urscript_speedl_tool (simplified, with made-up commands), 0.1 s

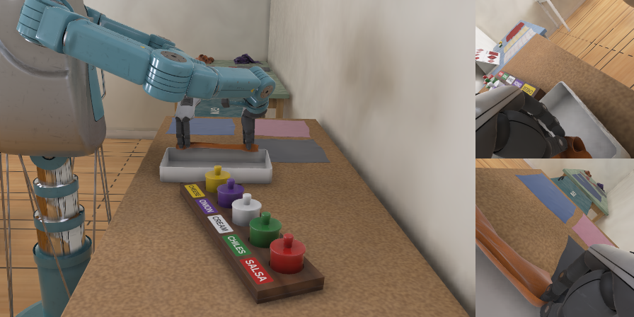R 41 387 1275, 0 100 0, -2 0 100, 0, tips 14 40 123, 21 50 125, 4 55 123. L -145 386 1270, 0 100 0, -2 0 100, 0, tips 17 -49 122, 21 -63 124, 3 -51 125. Base. Camera 458, 1 32 95, 100 -3 0

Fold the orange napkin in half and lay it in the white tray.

right: speedl(in_tool([0.005, -0.066, 0.020, 0.00, 0.00, 0.00]), a=5)
right: rq_move(255)
right: set_thumb([0.000, 0.000, 0.000])
right: set_index([0.000, 0.000, 0.000])
right: set_middle([0.000, 0.000, 0.000])
left: speedl(in_tool([-0.008, -0.065, 0.036, 0.00, 0.00, 0.00]), a=5)
left: rq_move(255)
left: set_thumb([0.000, 0.000, 0.000])
left: set_index([0.000, 0.000, 0.000])
left: set_middle([0.000, 0.000, 0.000])
set_base([0.000, 0.000, 0.00])
